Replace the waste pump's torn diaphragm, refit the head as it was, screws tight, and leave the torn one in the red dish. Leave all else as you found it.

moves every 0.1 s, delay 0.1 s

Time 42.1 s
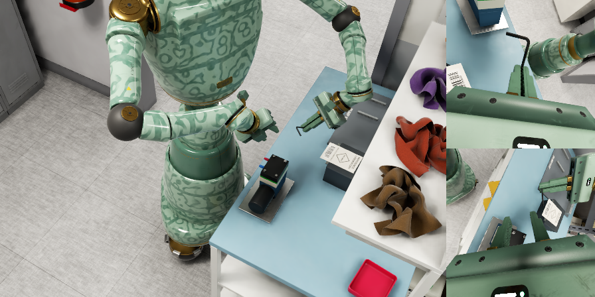C551 R542783493554575538577438515036e447723449 L565797510431572492463474589003e604748586

R513497508 L488495491
L497498498499500501500
R500499500 L500500501
hold
hold
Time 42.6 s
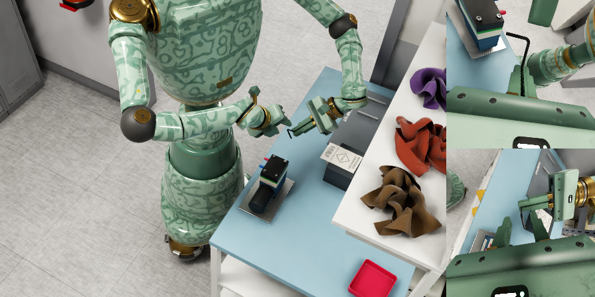C551 R550781497558571540574434509036e452726451 L559795505426566491467476591003e601750582

hold
R505506503
R511513506
R516519508
R518520509501501499500
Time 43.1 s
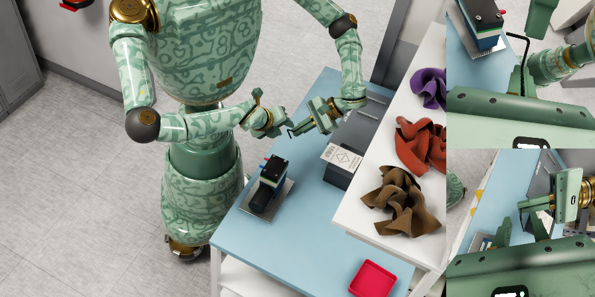C551 R553785499558571540574434510036e455728452 L559795505426567491467476591003e601750582

R515517508
R509512506
R504506503
hold
R500500500
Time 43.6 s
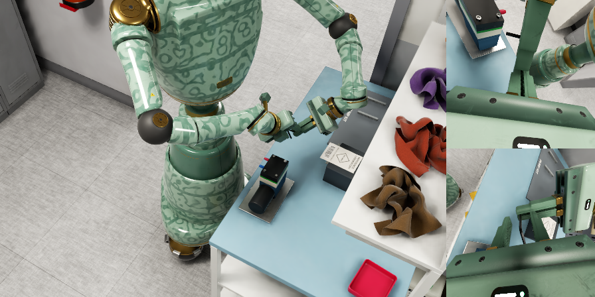C551 R559792501559570540574433509036e461734456 L559795505426567491467476591003e601750582

R500500500500500500464
hold
R500499501
hold
hold
hold
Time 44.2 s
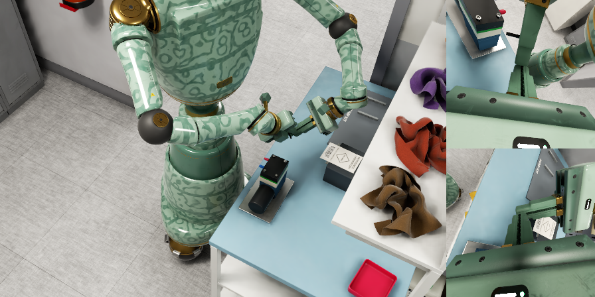C551 R559792501559570540574433508003e461734456 L559795505426567491467476591003e601750582

hold
hold
R499499501
hold
hold
L500500500500500500517
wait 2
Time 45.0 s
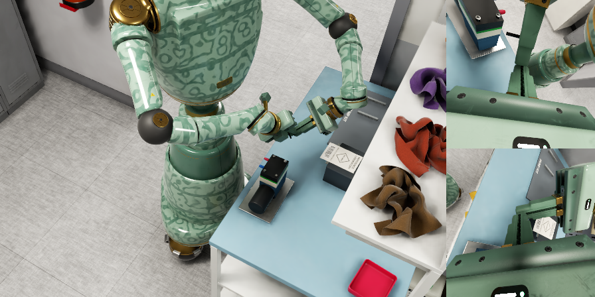C551 R559792502559570540574433508003e461734456 L559795505426566491467476591008e601750582

R500499500
hold
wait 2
L507493501
L514484502499499500500
L515471506497496501500e509490515
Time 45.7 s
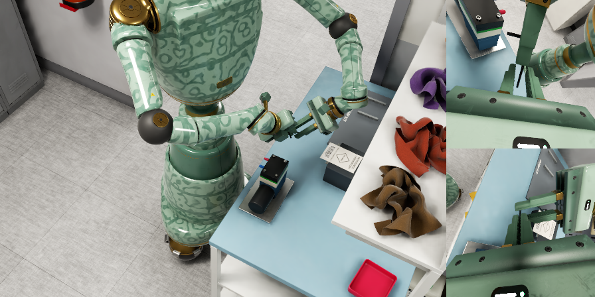C551 R559792502559570540574433509003e461734456 L560794505426567491467476591020e602749582

R499499499499500501500 L510459510495492502500
R494496495498501503500 L497450512491487503500
R488492488497502507500 L484450510487482504540
R479487477495503513500 L474477495485480506540
R471482467492504517500 L472510477485480507540e477530520
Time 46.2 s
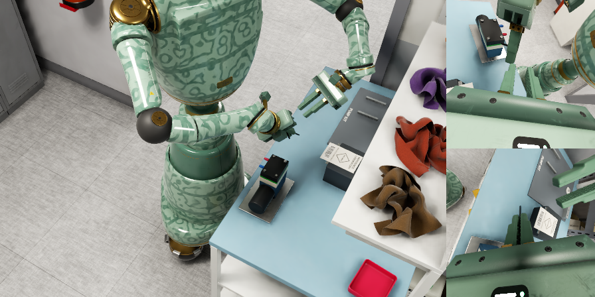C551 R556790499556574538577437509003e460730454 L561773509427561468450486586029e607742599

R466478461490505520500 L477533466485479507517
R465476459489506522500 L485544463485479507500
R464475458488506522500e499449494 L490549464484480507500
R466477458488506521500 L492548468485481506500
R476484461488507521500 L494538475489484505500
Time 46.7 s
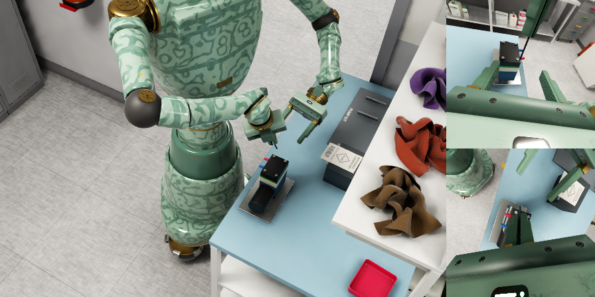C551 R539778479529594519595469507003e457707448 L551788493440537429423498564076e589763604

R487494467488507519500 L495526483493489504500
R500503483491505514500 L498514492496494502500
R507508498494503509500
R506506503496501505500
hold
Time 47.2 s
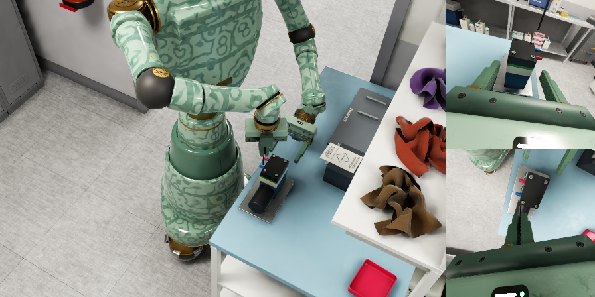C551 R533776467501600501600499500003e467696451 L550800485451524416414500550076e573773603

R500500500
hold
hold
hold
R502502500 L496499494
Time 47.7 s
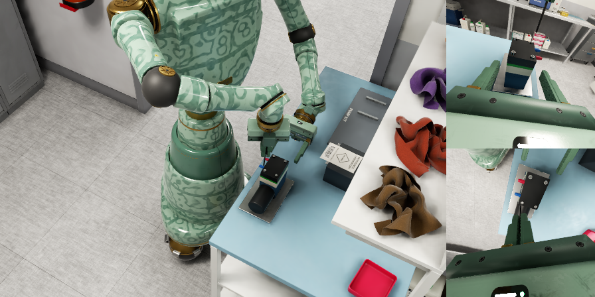C551 R534777467500600500600500500003e469696452 L549800485451524416414500550076e573773603

R504504500 L492498487500499500500
R503503500 L491500484
L493501487
L495501493
hold
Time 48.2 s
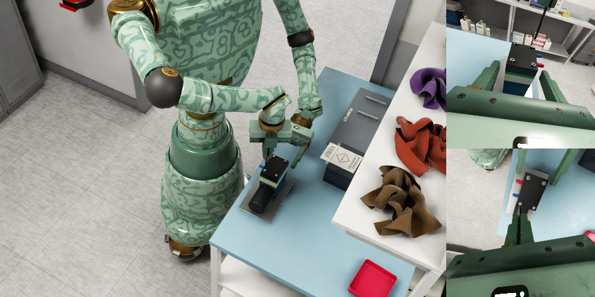C551 R535778467500600500600500500003e470697452 L546799479452524416413500550076e571774598

hold
R500500500 L500499500500500499460
L500499500500500499460
L500499501500500500460
L500499501500500500490
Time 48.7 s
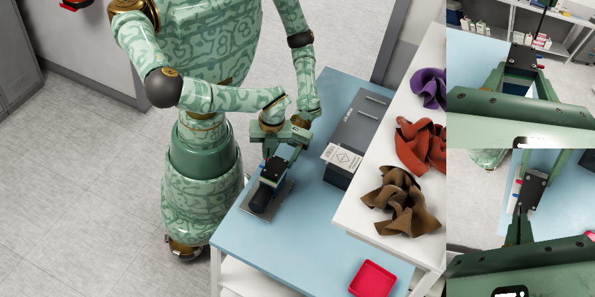C551 R535778467500600500600500500003e470697452 L546800479452524416413500549055e571774597

L500499501500500500490
L500499501500500500490
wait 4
R499507501500504500500
R499513501501507500500
R499513501501505500500
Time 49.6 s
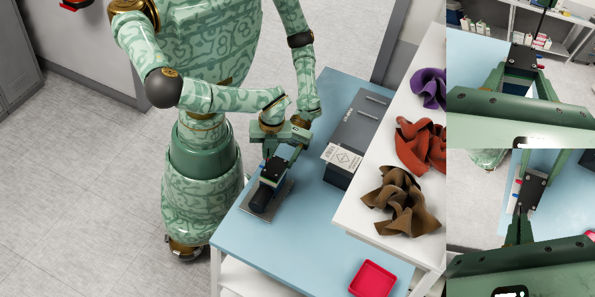C551 R535779467500600500600500498003e470697452 L546800479452525416413500549056e571774597

R500509501500498500500
R500504501499477499500
R501501501500455499500
R501500501500444500500
R501500501500442500500
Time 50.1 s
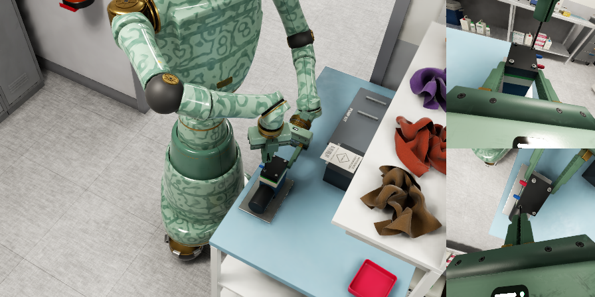C551 R535783467500600500596500526003e470702452 L546800479452525416413500550056e571774597

R501500501500443499500
R501500501500442499500
R501500502500442500500
R501500502500443500500
R500500502500443499500
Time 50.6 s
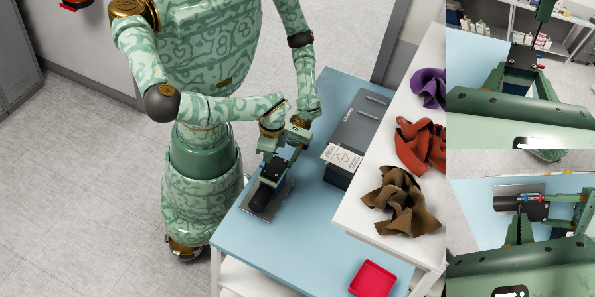C551 R536783467500600501522500598003e468709452 L546800479452525416413500550056e571774597

R500500502500443499500
R500500501500443499500
R499500501500443499500
R499500501500443498500 L500499500
R499500501499443498500
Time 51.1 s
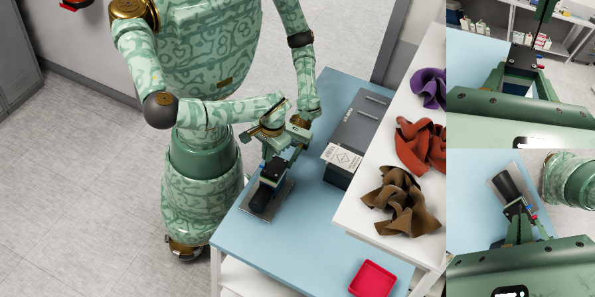C551 R535783468499600501425499566003e467716452 L546800479452525416413500550056e571774597

R499500500499442499500
R499500500499442499500
R499500499500443499500
R499500499500443499500
R499500499499444499500
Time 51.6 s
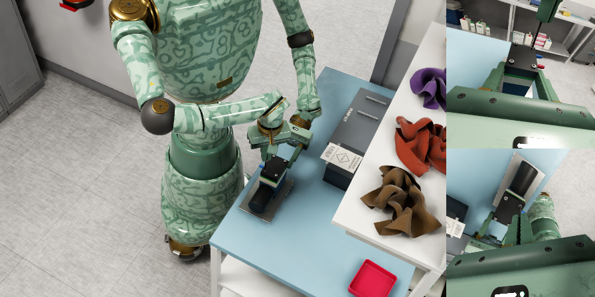C551 R534783469500600501406500465003e465721453 L546800479452525416413500550056e572774597

R499500498499443499500
R500499498499442499500
R500499498499443499500
R500499498499443499500
R501500498500447499500
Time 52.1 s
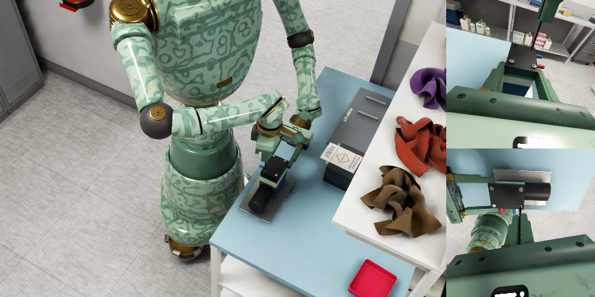C551 R534783468499600500485500401003e464727454 L546800479452525416413500550056e572774597

R501500498500467499500
R501500499499487499500
hold
hold
R500495499
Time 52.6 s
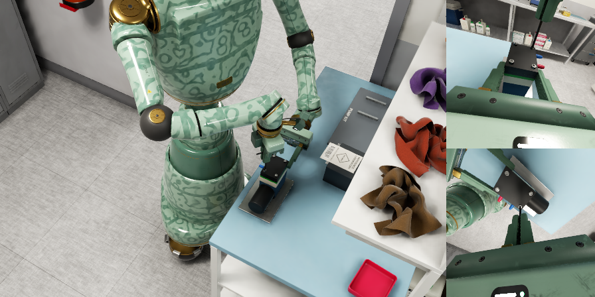C551 R534783468500600501536501407003e463729455 L546800479452525416413500550056e572774597

R500490499500505499500
R500490500500525500500
R500494502500547501500
R500497503500558501500
R500498503500559500500
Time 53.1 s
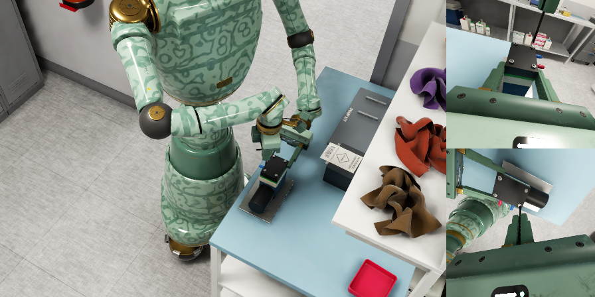C551 R534780468500600500501500400003e464725453 L546800479452525416413500550056e572774597

R500499502500559500500
R501499502501559500500
R502499502501560500500
R501499501500559501500
R501499500500559501500
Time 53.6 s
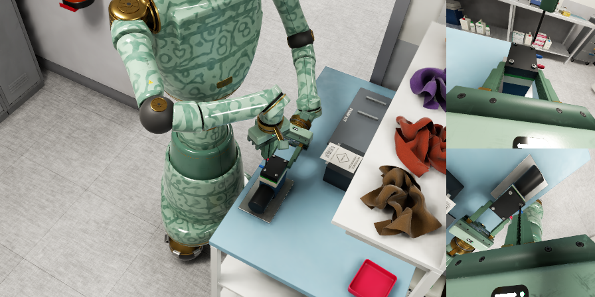C551 R535780469500600500411501454003e465718452 L546800479452525416413500550056e572774597

R501499500500559500500
R501499500500559500500
R501499500501559501500
R501499500501559500500
R501499499500559500500
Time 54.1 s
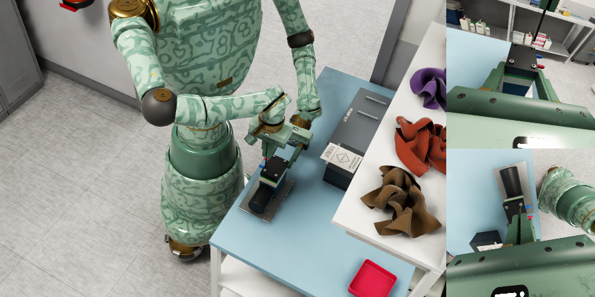C551 R535779468500600500419500559003e467711452 L546800479452525416413500550056e572774597

R500499499500558501500
R500499499501559501500
R500499499500559500500
R499499499500560500500
R499499499500559501500
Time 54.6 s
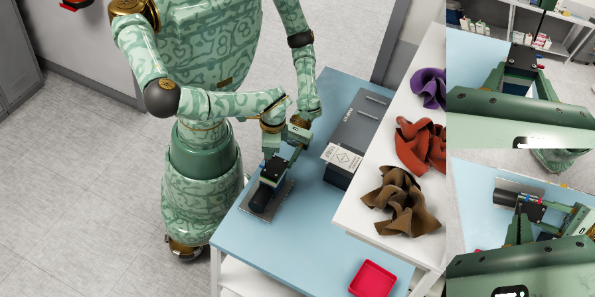C551 R536779467500600500517500599003e469704452 L546800479452525416413500550056e572774597

R499499499500559501500
R498499499500559500500
R498500500500559500500
R498500500500559500500
R498499500500555500500
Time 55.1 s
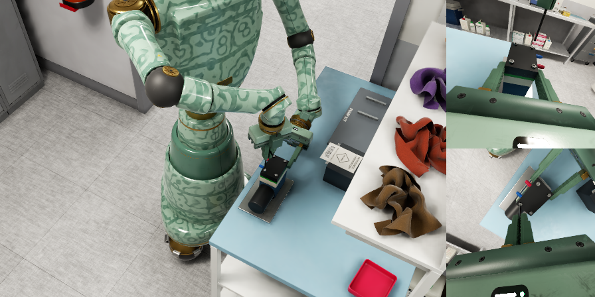C551 R535779467500600500596500530003e471696453 L546800479452525416413500550056e572774597

R498499501500534500500
R499500500500513500500
hold
R500499500500500500500
R500500500
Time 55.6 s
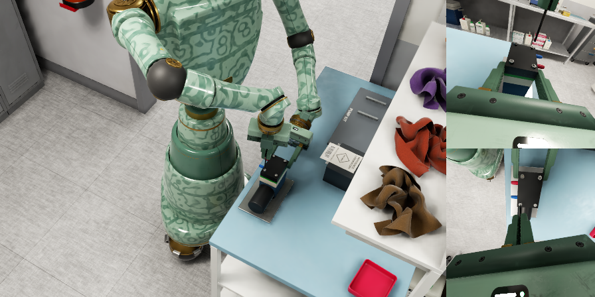C551 R535779467500600500597500477003e472692454 L546800479452525416413500550056e572774597

R500504501
R500509501500501500500
R500510500
R500508500500496500500
R500504501500475500500
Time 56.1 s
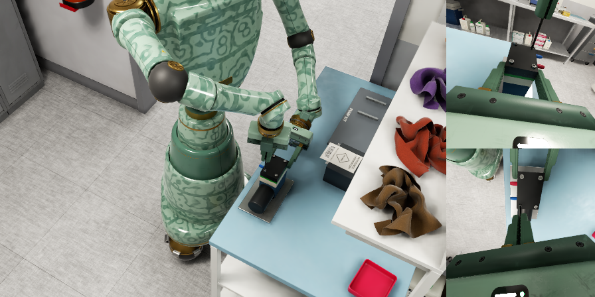C551 R535782467500600500597500476003e472694454 L546800479452525416413500550056e572774597

R501501500500453500500
R502501500500443500500
R501500501500441499500
R501500501500441499500
R501500501500441500500
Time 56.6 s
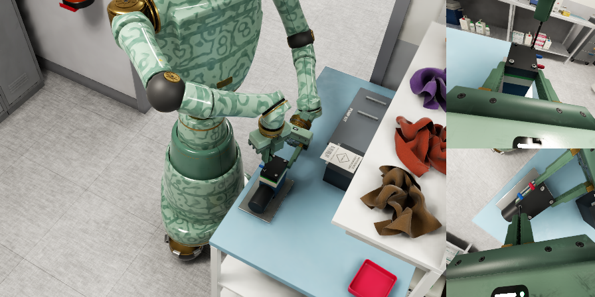C551 R535783467500600500579500562003e471700453 L546800479452525416413500550056e572774597

R501500501500441500500
R501500501500441499500
R500500501500441499500
R500500501500441499500
R500500501500441499500
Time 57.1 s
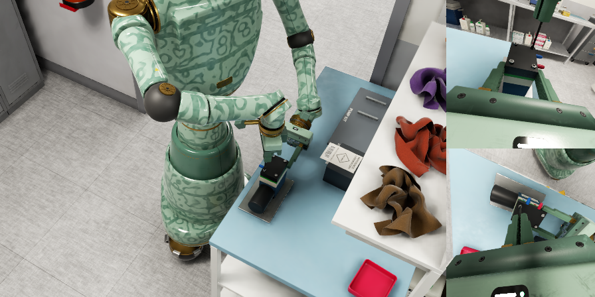C551 R535783468500600500480500598003e468708452 L546800479452525416413500550056e572774597

R500500501499440499500
R499500501499441499500
R499500501499441499500
R499500500499441499500
R499500500500441499500
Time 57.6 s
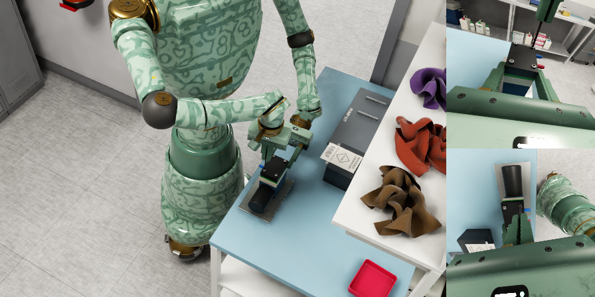C551 R535783469500600500403500526003e466715452 L546800479452525416413500550056e572774597

R499500499500440499500
R499500499499441499500
R499500499499441499500
R499499499499441499500
R500499498499440499500
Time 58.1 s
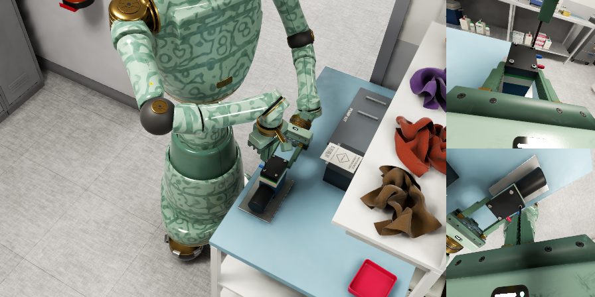C551 R534783469500600500434500425003e465721453 L546800479452525416413500550056e572774597

R500500498499441499500
R500500498499441499500
R501500498500445499500
R501499498500465500500
R501499499499487499500
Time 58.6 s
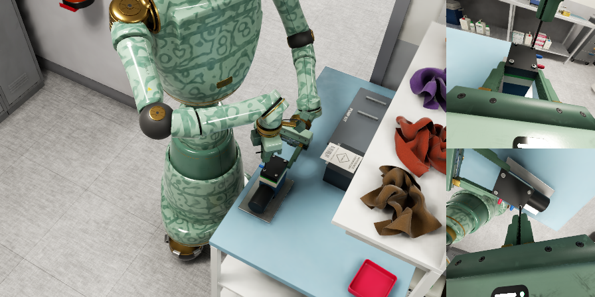C551 R534783468500600501531501405003e463726454 L546800479452525416413500550056e572774597

R500500500499498499500
hold
R501499500
R501495500
R500491500500504500500
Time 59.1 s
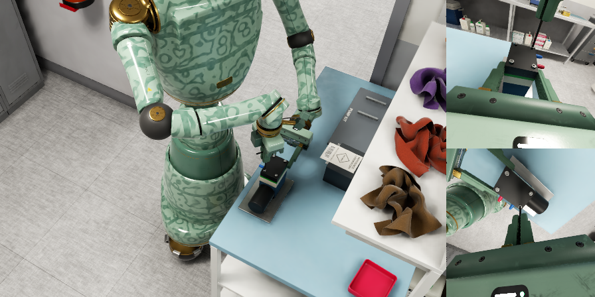C551 R534783468500600500536500407003e463727454 L546800479452525416413500550056e572774597

R500491501500525499500
R500494501500547500500
R500497502500556501500
R500498503501559501500
R500499502500559500500
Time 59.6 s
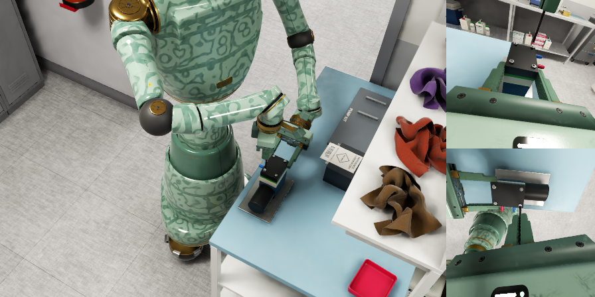C551 R534780468500600500468500405003e464721452 L546800479452525416413500550056e572774597

R500499501500559500500
R501499501500559500500
R502499501501559500500
R502499501501559500500
R501498501500559501500
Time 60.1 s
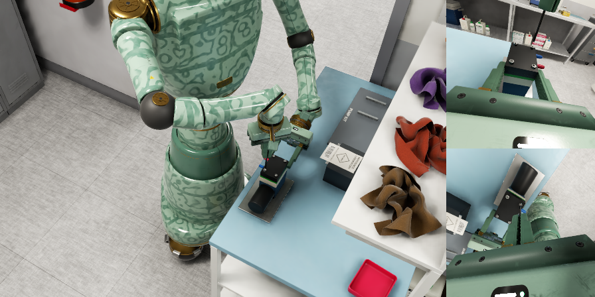C551 R535780468500600500401500486003e465714452 L546800479452525416413500550056e572774597

R501499500500559501500
R501499500500559500500
R501499499500559500500
R501499499501558501500
R501499499501559500500
